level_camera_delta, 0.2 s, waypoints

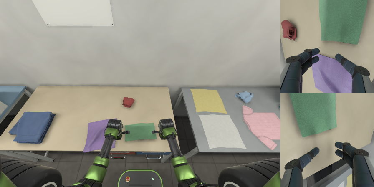R 170 929 348, 0 87 49, -1 -49 87, 40, tips 0 -29 145, 12 28 147, -12 28 146. L -160 930 345, 1 87 49, 1 49 -87, 40, tips 0 29 145, 12 -28 147, -12 -28 146. Base. Head 0 52. Camera 1797, 0 78 62, 100 0 0

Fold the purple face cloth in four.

R500498502497500500499i500500500m500500500 L500496501497500500499t500499500i500500500m500500500 B500499500 E501500
